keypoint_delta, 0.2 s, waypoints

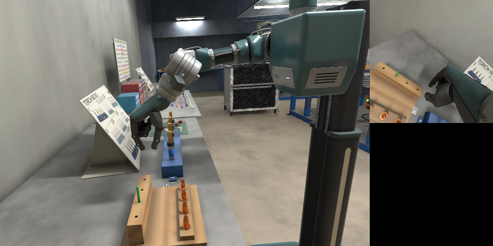R -111 222 557, -1 100 0, -100 -1 -6, 7, tips 15 31 124, 16 62 126, 6 44 74, -10 41 66, -21 39 59. Base. Camera 1180, -2 29 96, 100 5 0

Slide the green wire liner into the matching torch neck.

R493525407497501497488499496t500500500i500501500m500500498r500500500l500500500 B500500500
